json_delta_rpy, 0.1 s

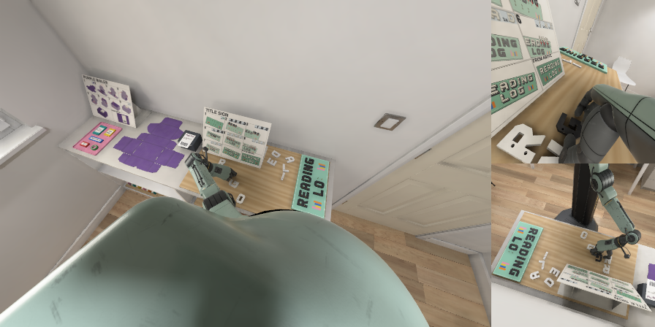R 374 453 20, 25 10 -96, 41 -91 1, 26, tips 22 25 129, 22 88 130, 8 52 89, -13 48 79. Base. Head 41 58. Camera 82 46 937, 40 34 -85, 65 -76 0

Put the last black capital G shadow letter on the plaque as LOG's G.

{"arm": {"position": {"x": -0.2, "y": 0.1, "z": -1.4}}}
